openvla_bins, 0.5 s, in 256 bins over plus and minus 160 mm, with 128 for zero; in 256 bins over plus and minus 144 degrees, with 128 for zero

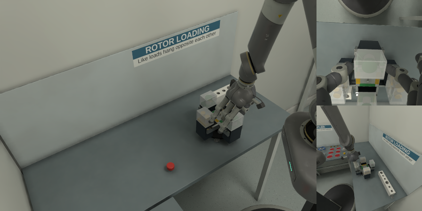R 323 42 1172, -3 70 72, -85 36 -38, 67, tips 0 -46 175, 30 102 173, 0 44 178, -30 101 174. Base. Camera 980, -6 -76 -65

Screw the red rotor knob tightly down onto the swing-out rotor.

126 100 104 128 128 128 117 128 127 129 128 136 122 128 128 128 128 138 120 128 128 128
